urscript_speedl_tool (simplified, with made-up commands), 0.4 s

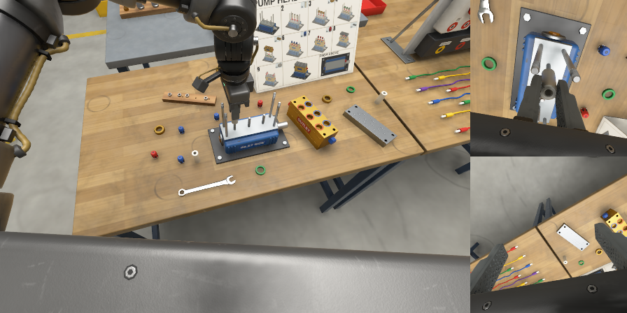R 525 171 232, 0 100 0, -100 0 5, 110. L -3 469 412, 0 100 0, -25 0 97, 19. Base. Head 3 60. Camera 621, 0 87 50, 100 0 0

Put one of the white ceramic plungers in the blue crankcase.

right: speedl(in_tool([0.000, 0.000, 0.000, 0.00, 0.00, 0.00]), a=5)
right: rq_move(0)
left: speedl(in_tool([-0.001, 0.000, 0.026, 0.00, 0.00, 0.00]), a=5)
left: rq_move(255)
set_base([0.000, 0.000, 0.000])
set_head([0.00, 0.00])
